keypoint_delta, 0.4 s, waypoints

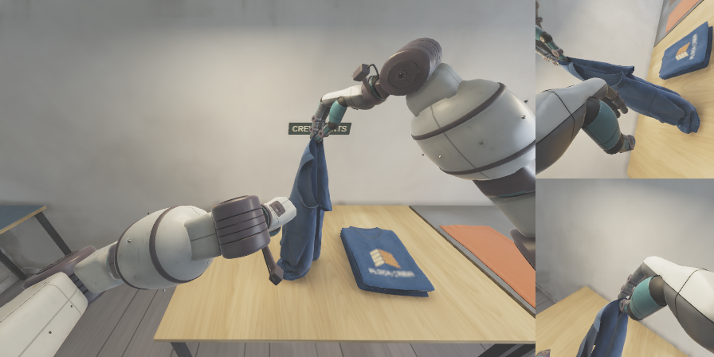R 156 143 548, -32 93 18, -25 -27 93, 0, tips 21 52 151, 31 68 155, 6 67 152. L 11 371 402, -20 83 53, -72 24 -65, 52, tips 21 -22 153, 30 -94 155, 6 -95 154. Base. Head 0 28. Camera 769, 0 47 88, 100 0 0

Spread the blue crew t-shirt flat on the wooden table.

R500501500499499499499499499t503517493i499484493m501496499 L552538481470464533468473520t500498500i500501500m500502500 B500500500 E500500
